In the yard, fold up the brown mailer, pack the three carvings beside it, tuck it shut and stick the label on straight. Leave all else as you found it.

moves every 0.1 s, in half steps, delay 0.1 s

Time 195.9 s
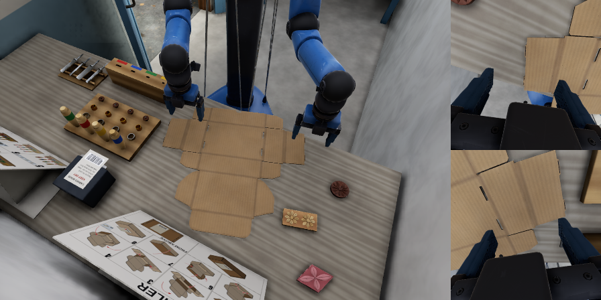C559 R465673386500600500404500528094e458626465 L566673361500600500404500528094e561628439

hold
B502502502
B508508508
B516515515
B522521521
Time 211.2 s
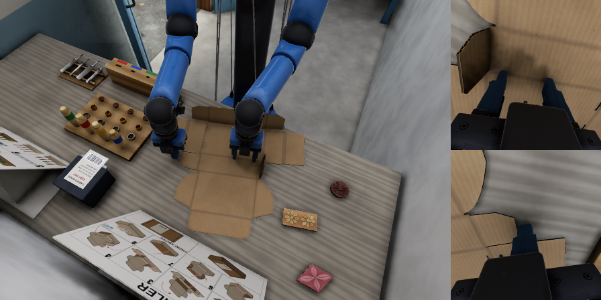C559 R456689356500600500401500516000e464625435 L514689353500600500401500516055e554625423

hold
hold
R500512500 L498512499
R498524499 L496524500
R500522500 L496528500
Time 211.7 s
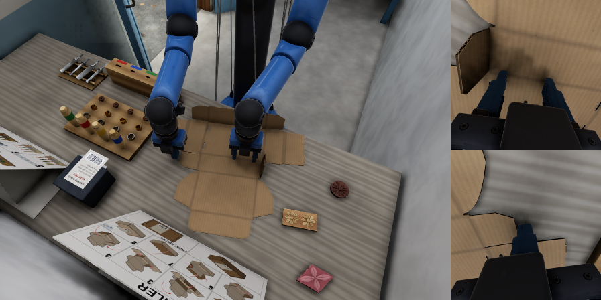C559 R456690356500600500401500516000e464625435 L514690353500600500401500516055e554625423

R502512501 L498524499
R504506500 L500516500
R508504497
R512502493
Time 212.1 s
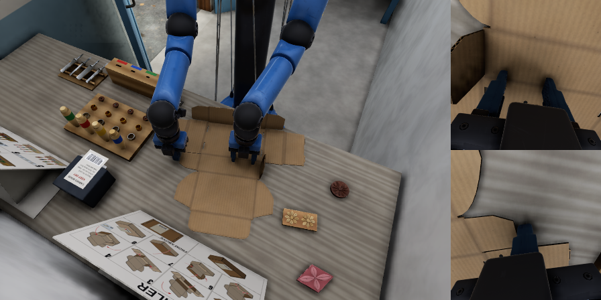C559 R456693357500600500401500516000e465625435 L513693353500600499401500516055e553624422

R512502493
R509500495
R509496495
R509490495499500497500
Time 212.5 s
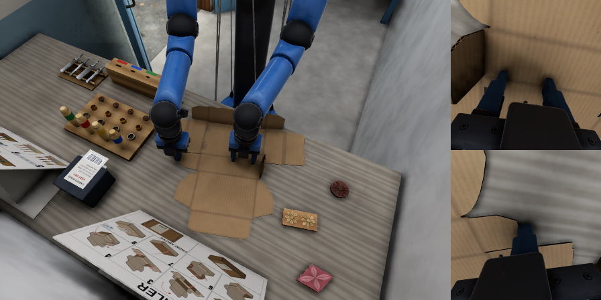C559 R457693356499600500401499516000e465625434 L513693353500600500401500516055e553624422

R512488494
R513484495
R513480495
R516478494
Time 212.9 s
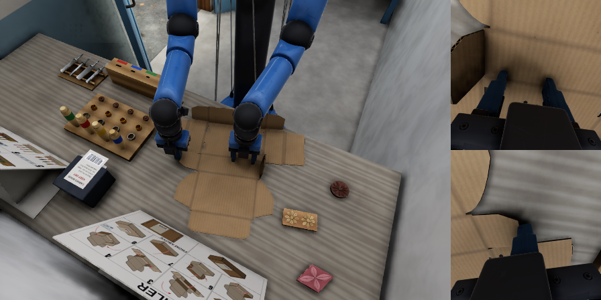C559 R458690356499600500401499516000e465625435 L513693353500600500401500516055e553624422

R520476494
R523474493
R528476493
R533478491
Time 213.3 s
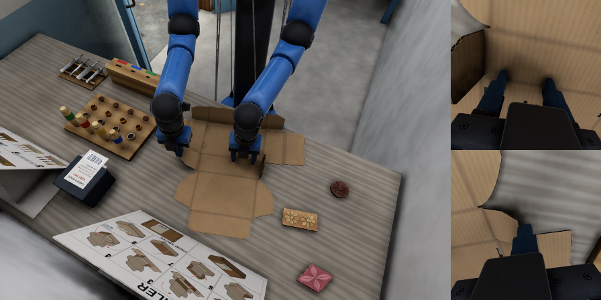C559 R461684356499600500401499516000e466625435 L513693353500600500401500516055e553624422

R536482490500500496500
R545490490498500486500
R552500489496500476500
R557510487496500471500
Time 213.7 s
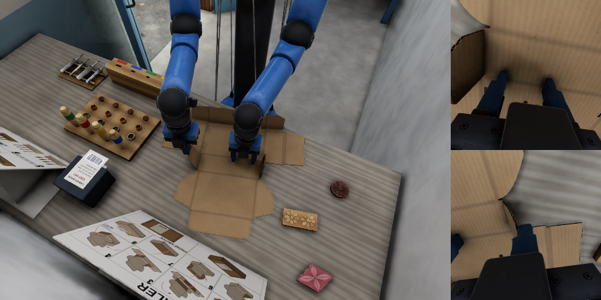C559 R468679354503600499401503516000e468625434 L513693353500600500401500516055e553624422

R557520487496500471500
R552530489496500471500
R545536490496500471500
R533540491496500471500
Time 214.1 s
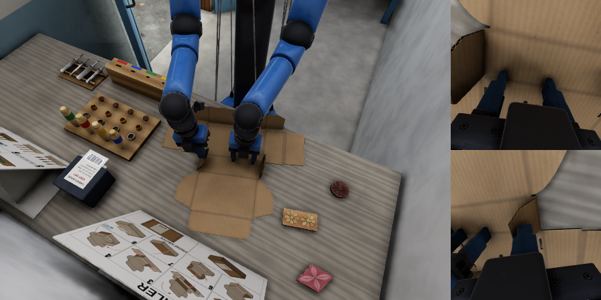C559 R481683352524597496404525516000e468625434 L513693353500600500401500516055e553624422

R520538494495500473500
R509524495497500483500
R499506497
R482472500503500508500
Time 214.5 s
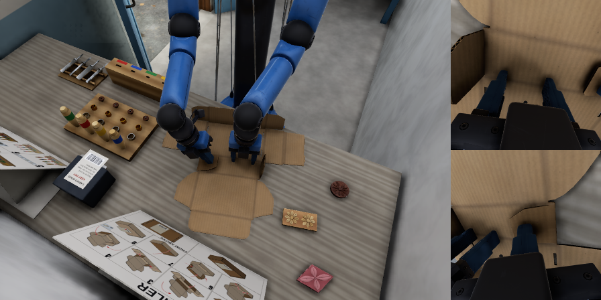C559 R486690351541591493410542515000e466625434 L513693353500600500401500516055e553624422

R461446503504500520500
R437446507504500524500
R417456511505500527500 L499514502
R424454510506500529500 L499496502
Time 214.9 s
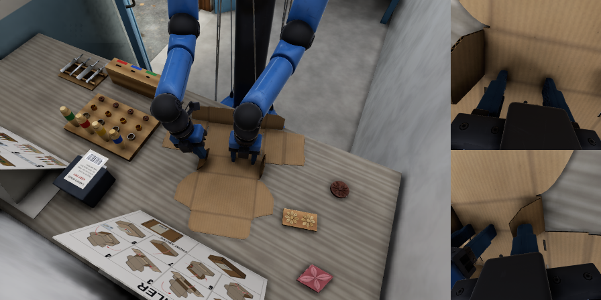C559 R478681353531595495406531515000e466625435 L513693353500600500401500516055e553624422

R439450511506504529532 L503476504500498500477
R450468521502520523500 L513464515495482497500
R455490538498540517500 L528466534489462495500
R461500559497554516500 L538466549485446495500
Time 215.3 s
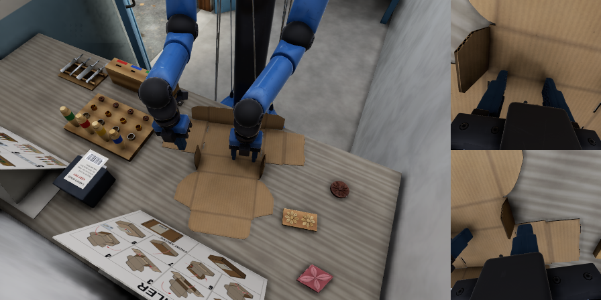C559 R463672355512599496403512522000e465626437 L514688354501600499401501510055e554626425

R468504571493562514500 L545460555482436496500
R479506576489566515500 L547460556480434495500
R491506578487568514500 L547462554479434497500
R500506578483566512500 L550464553478434500500
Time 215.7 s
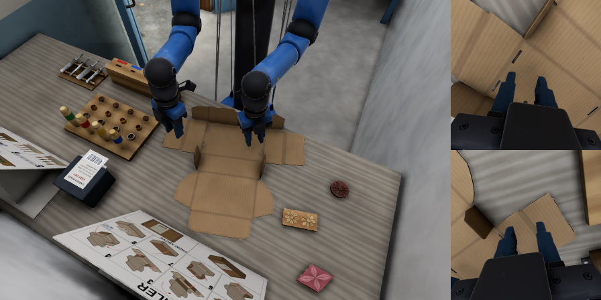C559 R457673370497599489422505563032e466633454 L523680366507599487406502465032e562632440

R505506578481566511500 L555466551475434501500
R509506578479566508500 L563470548474436503500
R514506578477564507500 L568476544473436505500
R525504572475562506500 L565490545472436509500
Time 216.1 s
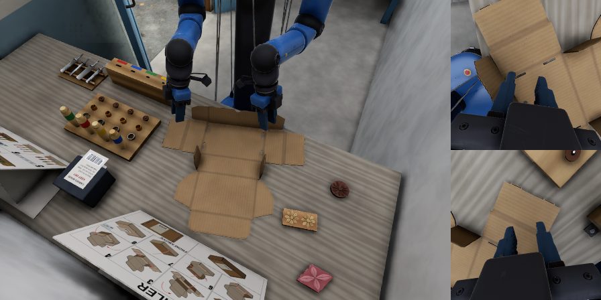C559 R458674387481596480462512592032e469636477 L536672376515595474434490425032e572636455

R534504563471560504500 L560504546471440510500
R542504547472554502500 L545516546473448509500
R543502531478544500500 L529522541479458508500
R526502515487526500500 L514516522488476506500
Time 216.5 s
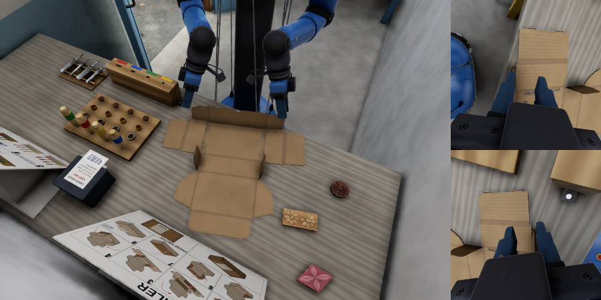C559 R465675401467590472504531595032e464634494 L548673387523590463474469409032e583635470

L504508506496492503500
hold
hold
R501512498498500499500 L501512498498500499500
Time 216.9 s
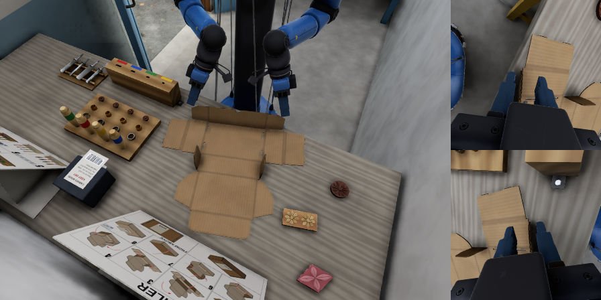C559 R468675403464588471515537592032e462634495 L550675390524589461485463408032e587634473

R504526497 L502524496
R502532492 L502532492
R500532487500500500486 L499534488500500500486
R497530488 L497530488
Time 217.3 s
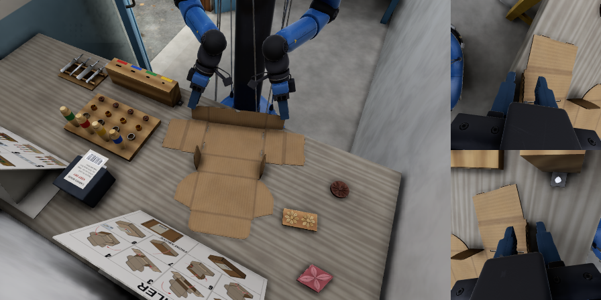C559 R468679402464588470515537592032e462634494 L550679389525588460485463409032e586634473

R498524490500500500468 L498522490500500500468
R500512496 L500512496
L500504500
hold
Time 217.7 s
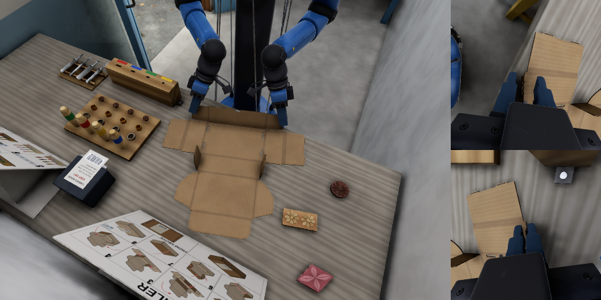C559 R468685400464588470515537592007e463634493 L550685386525588460485463408021e585634472

hold
hold
R499500497500496500500 L498498499500504500500
R500496491499482506500 L497496492498516495500
